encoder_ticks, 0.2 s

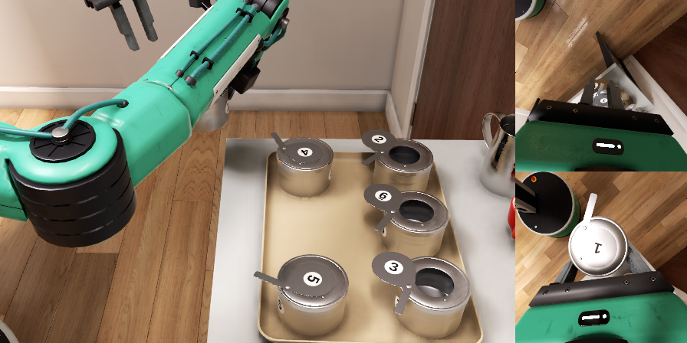R joints 92 64 -88 87 115 -89 101, 598 -396 126, -8 42 -91, 98 21 1, 86. L joints 98 -14 -80 64 88 -86 -20, 573 -265 203, 14 -22 -96, 98 -13 17, 24. Torso joints 521. Camera 74 -1050 663, 54 56 -63, 72 -69 0
3098,2779,1051,3033,3357,1034,3198,86,3161,1892,1141,2780,3044,1064,1824,24,521

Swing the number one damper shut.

3090,2796,1064,2960,3354,972,3080,76,3163,1873,1145,2758,3050,1034,1982,29,521
